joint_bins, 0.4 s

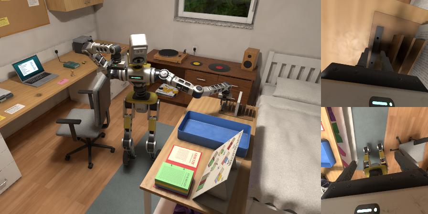R joints 151 22 -109 90 -35 99 -117, 333 -73 430, 0 0 -100, 0 -100 0, 110. L joints 50 64 116 57 -78 -82 39, -57 755 42, -18 5 -98, 28 96 0, 32. Torso joints 399. Base. Camera 1699 393 1138, -82 -10 -56, -13 99 1

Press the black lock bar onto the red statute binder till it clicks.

128 128 128 128 128 128 128 255 122 128 141 124 127 136 129 74 128 128 128 128
